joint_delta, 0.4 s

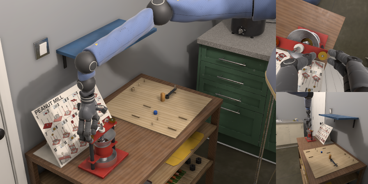R joints 86 9 -105 58 -75 5 69, 944 -13 1010, 0 0 -100, 34 94 0, 36, tips 0 -30 177, 15 28 178, -15 28 178. Torso joints 920. Base. Camera 715 1521 2129, 1 -86 -51, -100 0 -1

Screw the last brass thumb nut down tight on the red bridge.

R542488405518562574073499t500500500i500500500m500500500 T498 B500500500
